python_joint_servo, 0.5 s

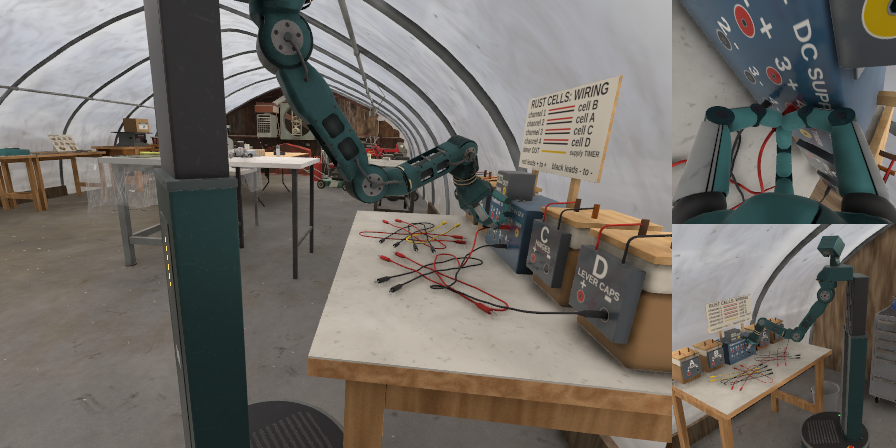R joints 17 28 87 16 -86 73, 627 -190 103, 45 -54 -71, -27 -84 47, 1, tips 0 -11 138, 5 3 135, -8 5 133. Torso joints 672. Base. Camera -233 -694 327, 52 81 -25, 84 -54 2
arm.servo_j([0.292, 0.490, 1.512, 0.278, -1.508, 1.275])
arm.gripper.move(0.001)
arm.move_thumb(0.000, -0.011, 0.138)
arm.move_index(0.005, 0.003, 0.135)
arm.move_middle(-0.008, 0.005, 0.133)
torso.move(0.672)
base.move(0.000, 0.000, 0.000)

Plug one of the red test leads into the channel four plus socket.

arm.servo_j([0.281, 0.449, 1.576, 0.267, -1.521, 1.295])
arm.gripper.move(0.000)
arm.move_thumb(0.000, -0.004, 0.133)
arm.move_index(0.001, 0.000, 0.132)
arm.move_middle(-0.002, 0.001, 0.132)
base.move(0.000, 0.000, -0.001)
